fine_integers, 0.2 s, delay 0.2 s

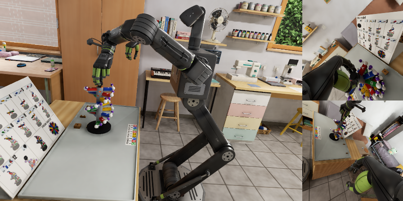R 359 -334 307, 0 0 -100, 71 70 0, 32, tips 15 23 124, 24 70 126, 6 70 125, -10 40 66, -21 39 60. L 494 164 264, 0 1 -100, -18 -98 -1, 23, tips 15 -29 124, 24 -65 125, 6 -67 125, -10 -42 56, -22 -42 51. Base. Camera 322 1056 547, -9 -92 -37, -99 5 11
35873,-33411,30739,-12075,-28978,61,3157,1465,2347,12410,2387,6986,12561,607,7021,12495,-955,4022,6581,-2138,3911,5957,49379,16373,26353,-31227,2901,-52,2260,1519,-2865,12396,2354,-6500,12538,582,-6750,12505,-1044,-4199,5617,-2193,-4171,5104,0,0,0

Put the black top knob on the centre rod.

35915,-33464,30719,-12075,-28974,65,3191,1458,2342,12413,2393,7072,12573,605,7017,12491,-959,4032,6536,-2108,3925,5924,49239,16375,26349,-30501,7554,83,779,1511,-4276,11932,2265,-5606,12294,574,-6139,12286,-1044,-4300,5517,-2127,-4099,5118,-4,0,-1
